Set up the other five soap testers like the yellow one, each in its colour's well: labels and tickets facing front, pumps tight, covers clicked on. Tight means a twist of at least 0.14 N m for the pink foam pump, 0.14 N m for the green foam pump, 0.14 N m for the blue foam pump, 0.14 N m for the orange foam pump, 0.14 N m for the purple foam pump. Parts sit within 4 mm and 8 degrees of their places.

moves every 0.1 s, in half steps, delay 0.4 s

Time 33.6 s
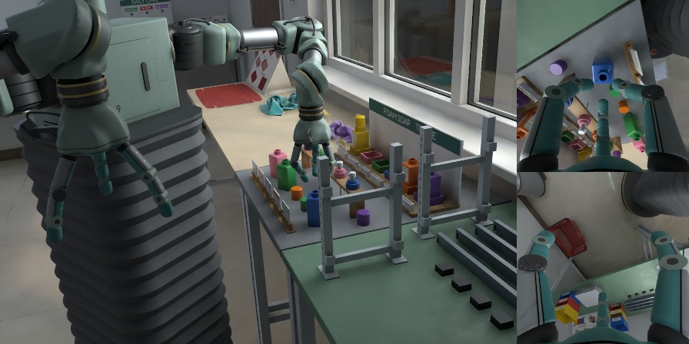C522 R441571408500600500565500576142t500418647i571541647m429541647e374529395 L523624547500600500405500469032t500524647i521488647m479488647e526547615

L495540492500512500500
L498542496500510498500
L498536500
L498528502500504500500
hold
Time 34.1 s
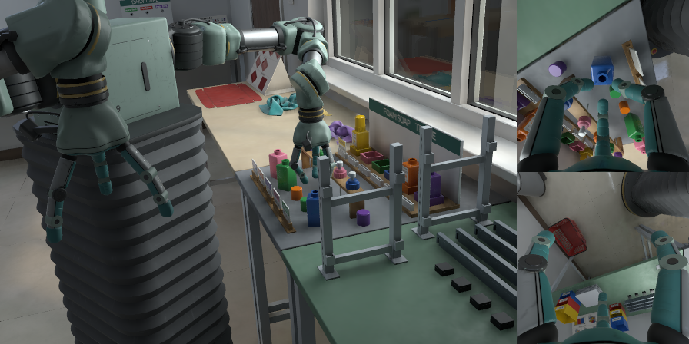C522 R441571408500600500565500576142t500418647i571541647m429541647e374529395 L523626547500600500404500472032t500524647i521488647m479488647e526548615

hold
hold
L498498500
hold
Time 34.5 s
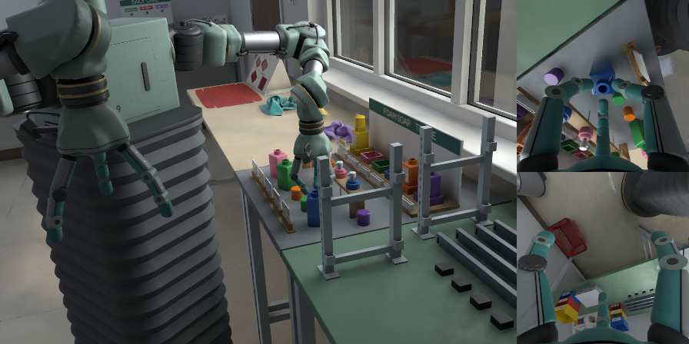C522 R441571408500600500565500576142t500418647i571541647m429541647e374529395 L523633546500600500403500476032t500524647i521488647m479488647e527551612

Lt500495500i496503500m505502500
Lt500494500i495503500m506503500
Lt500494500
Lt500494500i495503500m506503500
Lt500494500i495503500m506503500
Lt500500499i499501499m506503499
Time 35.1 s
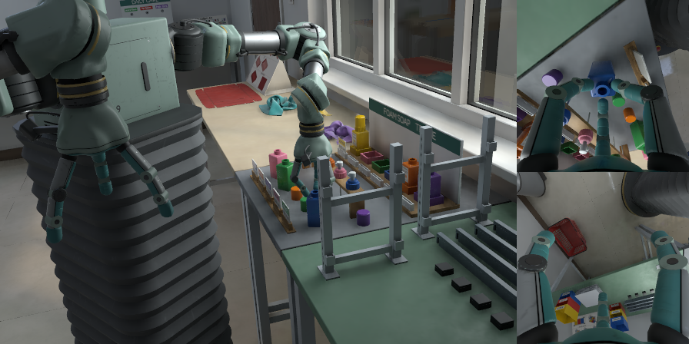C522 R441571408500600500565500576142t500418647i571541647m429541647e374529395 L522634546500600500403500476028t500522647i519489647m481489647e527551612

Lt500495497i493504496m507504496
Lt500490495i487508493m512507492
L498494500t500489495i487507493
L498470500
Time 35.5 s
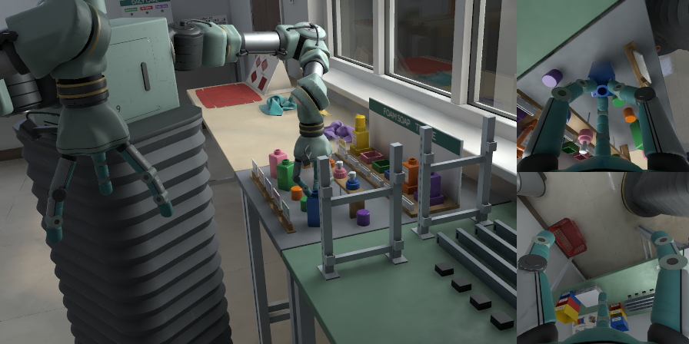C522 R441571408500600500565500576142t500418647i571541647m429541647e374529395 L522633546500600500403500476019t500517648i516491648m485491648e527551612

L498442500m511507494
L498412500
L498396502t500489495i487508493m512508493
L509386511500498500500t500488494i486509492m513509492
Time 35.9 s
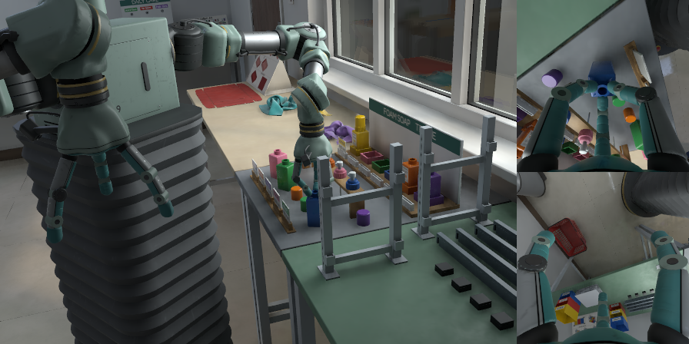C522 R441571408500600500565500576142t500418647i571541647m429541647e374529395 L522633546500600500403500476017t500516647i515491647m487492647e527551612

L522386522500496500500t500487494i484510491m515509491
L544394538500490500500t500486494m516510491
L561406553500488500500
L576424564500484500500
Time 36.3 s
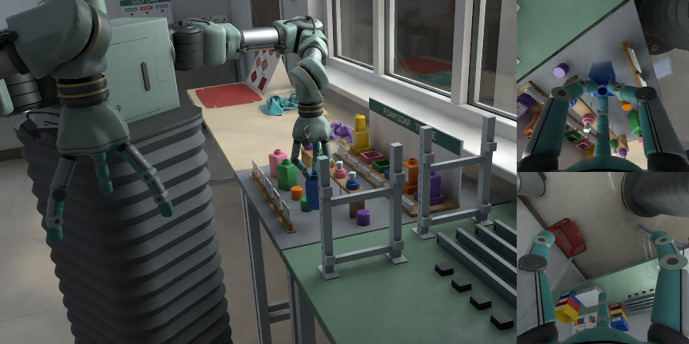C522 R441571408500600500565500576142t500418647i571541647m429541647e374529395 L523619546500600500403500476017t500516647i515491647m487492647e526546615

L585444571500484500500
L587468573502482500500
L589490573502482500500
L589510573502484498500
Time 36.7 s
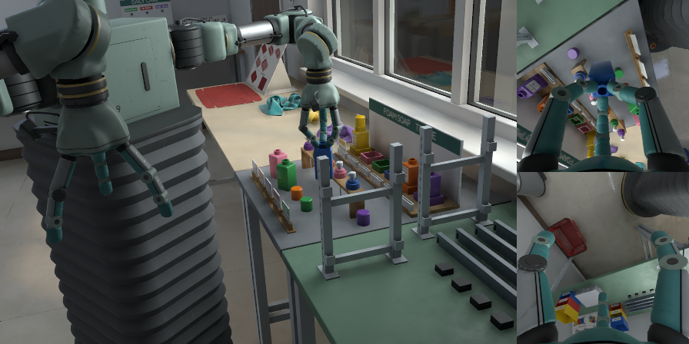C522 R441571408500600500565500576142t500418647i571541647m429541647e374529395 L531601553500600500404500471016t500516647i515491646m487492647e521541622

L589526573500484498500
L587536573500484498500
L587542573500482498500
L587546573502482498500
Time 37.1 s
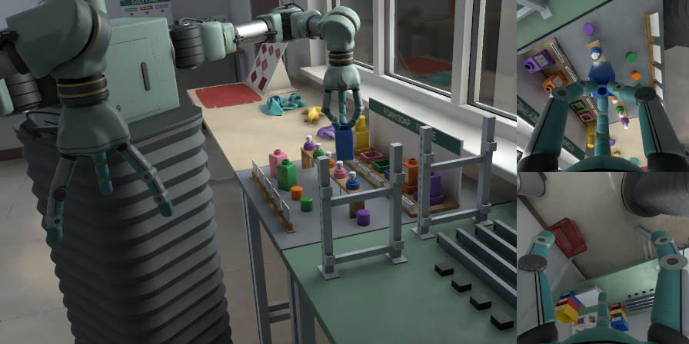C522 R441571408500600500565500576142t500418647i571541647m429541647e374529395 L546597566499600500408499461016t500516647i515491646m487492647e516540629

L587550573502482498500t500486493i484511490
L587550573502484500500
L585550571500484500500
L582548569500484498500e533508463
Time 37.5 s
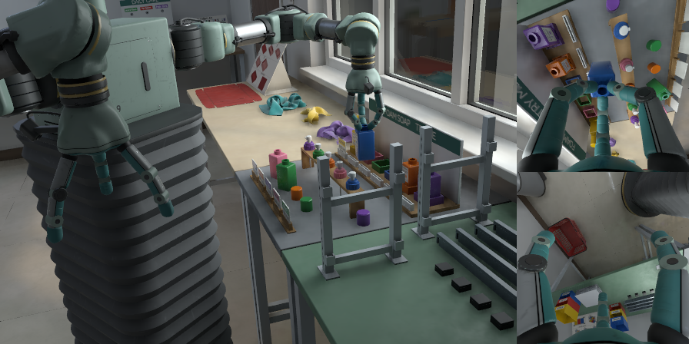C522 R441571408500600500565500576142t500418647i571541647m429541647e374529395 L562603578500600499412499452016t500516647i515491646m487492647e514540631

L576546564500484498500e534508457
L561540551502488496500
L541532537502492498500
L522520518
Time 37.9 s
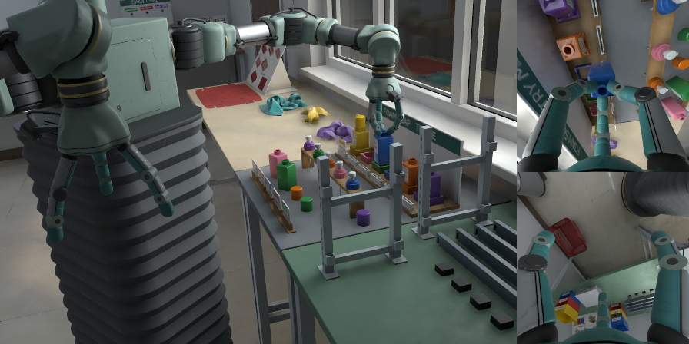C522 R441571408500600500565500576142t500418647i571541647m429541647e374529395 L579614593499600499418499442016t500516647i515491646m487492647e518542626

L507508507500498498500
L498502500
L496498500
hold
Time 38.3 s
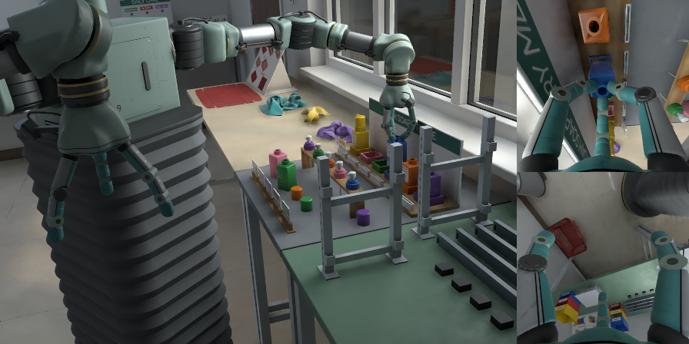C522 R441571408500600500565500576142t500418647i571541647m429541647e374529395 L588621600499600500422499438016t500516647i515491646m487492647e522544621

L498496500
hold
hold
hold
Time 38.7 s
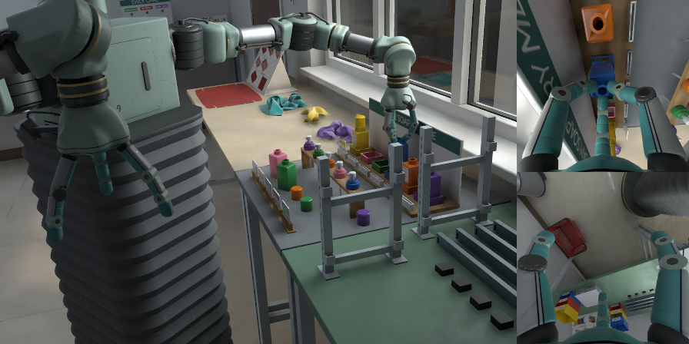C522 R441571408500600500565500576142t500418647i571541647m429541647e374529395 L588622600500600500422500437016t500516647i515491646m487492647e522544620

hold
Li485511491m515510491
L496494498
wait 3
L494502499500498502500
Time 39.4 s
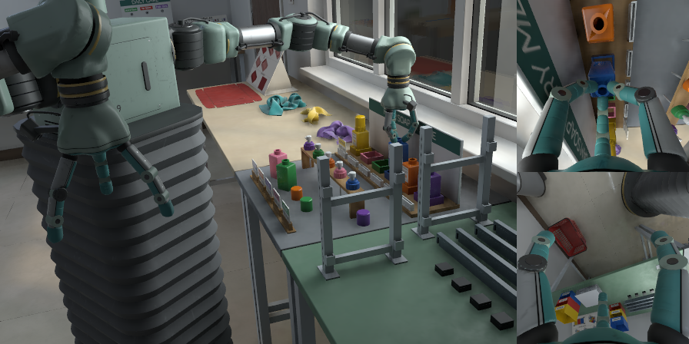C522 R441571408500600500565500576142t500418647i571541647m429541647e374529395 L588622600500600500422500437016t500516647i515492646m487492647e522544620

L492510497498494502500
L492516497
L494518499
L496520500
L496524500
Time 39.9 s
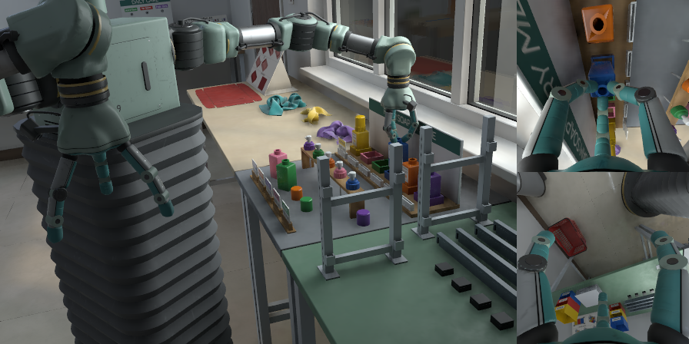C522 R441571408500600500565500576142t500418647i571541647m429541647e374529395 L588623600500600500422500437016t500516647i515492646m487492647e523544620

L496524500
L496520498
L498510500
hold
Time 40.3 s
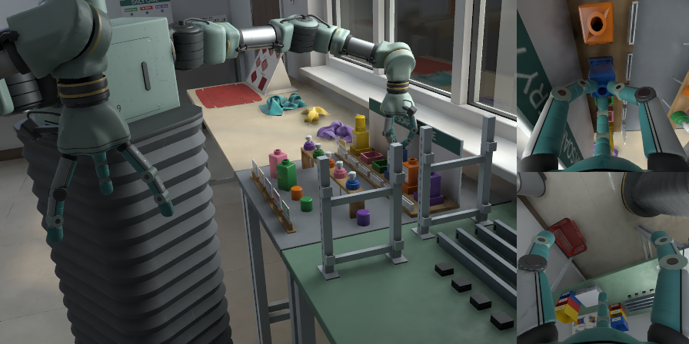C522 R441571408500600500565500576142t500418647i571541647m429541647e374529395 L588627600499600499424499435016t500516647i515492646m487492647e523546619

hold
Lt501486493i485511491m514511491
hold
Lt500489495i488509494m511508494
